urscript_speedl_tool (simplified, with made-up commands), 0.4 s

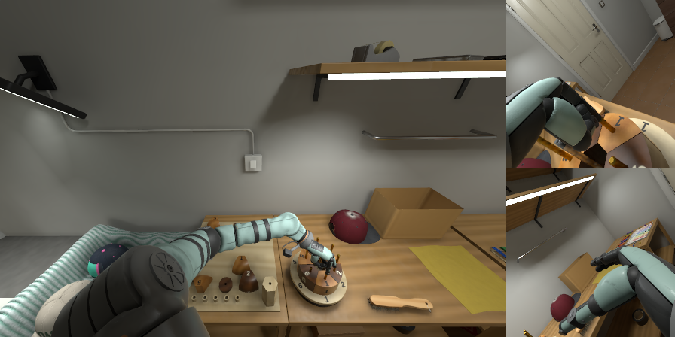R 420 462 -69, -25 2 97, 97 -6 25, 81, tips 13 -10 103, 18 89 104, 3 90 105. L 246 595 340, 27 94 -23, -86 34 37, 0, tips 18 -37 68, 14 -40 105, 5 -36 63. Base. Head 46 28. Camera 1538, -1 48 88, 100 1 0

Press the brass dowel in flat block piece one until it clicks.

right: speedl(in_tool([0.001, -0.003, -0.003, 0.00, 0.00, 0.00]), a=5)
right: rq_move(0)
right: set_thumb([0.000, 0.000, 0.000])
right: set_index([0.000, 0.000, 0.000])
right: set_middle([0.000, 0.000, 0.000])
left: speedl(in_tool([-0.003, 0.011, 0.033, 0.01, -0.01, 0.03]), a=5)
left: rq_move(253)
left: set_thumb([0.000, 0.000, 0.000])
left: set_index([0.000, 0.000, 0.000])
left: set_middle([0.000, 0.000, 0.000])
set_base([0.000, 0.000, 0.000])
set_head([0.00, 0.00])
